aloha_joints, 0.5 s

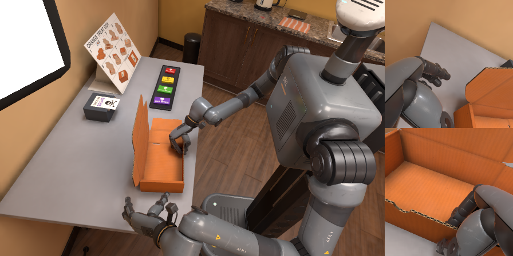R joints -2 34 -41 123 18 -63 54, 420 -58 22, -19 38 -90, 98 11 -17, 0, tips 17 27 122, 23 39 120, 6 41 120, -12 43 118. L joints -11 25 8 123 64 -67 48, 497 231 148, 6 -89 -46, -93 -21 29, 96, tips 17 13 122, 29 -106 123, 6 -107 124, -18 -107 121. Torso joints 713. Base. Camera 417 525 804, -4 -69 -73, -99 -7 12
[-0.184, 0.442, 0.141, 2.147, 1.112, -1.166, 0.839, 1.00, 0.017, 0.013, 0.122, 0.029, -0.106, 0.123, 0.006, -0.107, 0.124, -0.018, -0.107, 0.121, -0.031, 0.600, -0.716, 2.152, 0.320, -1.101, 0.949, 0.00, 0.017, 0.027, 0.122, 0.023, 0.039, 0.120, 0.006, 0.041, 0.120, -0.012, 0.043, 0.118, 0.713, 0.000, 0.000, 0.000]

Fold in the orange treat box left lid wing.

[-0.009, 0.416, 0.258, 1.772, 1.611, -1.217, 0.248, 1.00, 0.017, 0.013, 0.122, 0.029, -0.106, 0.123, 0.006, -0.107, 0.124, -0.018, -0.106, 0.121, -0.035, 0.589, -0.730, 2.112, 0.309, -1.073, 0.945, 0.00, 0.021, 0.060, 0.109, 0.022, 0.027, 0.113, 0.006, 0.038, 0.119, -0.013, 0.044, 0.118, 0.712, 0.000, 0.000, 0.000]
